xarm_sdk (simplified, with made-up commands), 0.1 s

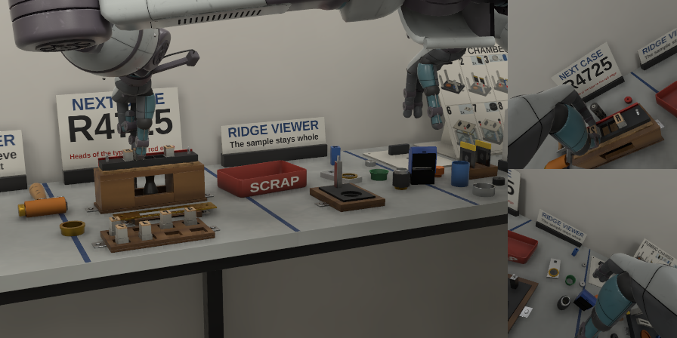R 601 10 961, 0 0 -100, 100 0 0, 119, tips 21 -14 152, 30 130 154, 6 130 155. L 611 604 921, 4 0 -100, -95 -31 -4, 6, tips 21 -38 153, 24 -74 155, 9 -55 80. Base. Camera -892 609 1240, 96 -15 -24, -16 -99 -1
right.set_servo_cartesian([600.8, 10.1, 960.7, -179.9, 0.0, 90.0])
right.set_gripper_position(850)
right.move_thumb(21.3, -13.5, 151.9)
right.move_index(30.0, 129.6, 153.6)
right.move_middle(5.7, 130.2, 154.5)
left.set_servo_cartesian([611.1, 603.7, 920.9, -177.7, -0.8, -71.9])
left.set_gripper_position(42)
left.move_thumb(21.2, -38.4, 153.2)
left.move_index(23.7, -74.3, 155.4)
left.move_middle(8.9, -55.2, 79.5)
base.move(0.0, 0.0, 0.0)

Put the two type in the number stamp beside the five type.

left.set_servo_cartesian([611.0, 603.7, 920.4, -177.7, -0.8, -71.9])
left.set_gripper_position(48)
left.move_thumb(21.3, -38.0, 153.1)
left.move_index(23.9, -74.7, 155.0)
left.move_middle(8.9, -54.8, 79.6)
